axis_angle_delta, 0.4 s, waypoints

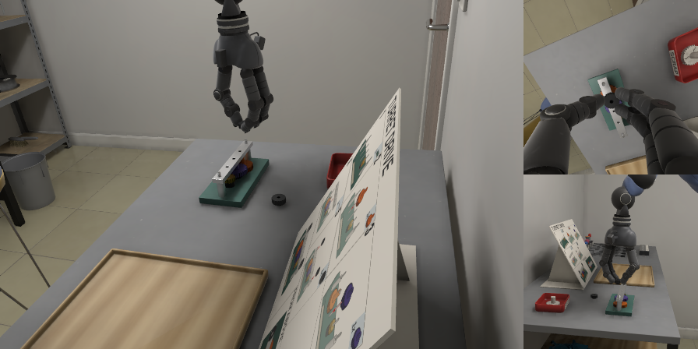R 764 61 945, 1 -1 -100, 73 -68 1, 16, tips 0 -21 176, 15 17 178, -15 18 178. Base. Camera 796 -805 1282, -1 88 -48, 100 -4 -8

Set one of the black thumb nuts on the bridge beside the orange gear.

position: -1.4 0.7 -2.0; rotation: 0.02 0.02 1.00 9.3; gripper: 0.1; thumb: 0.0 1.1 -0.4; index: 0.0 -0.9 -0.3; middle: 0.0 -0.7 -0.2
base: 0.0 0.0 0.0
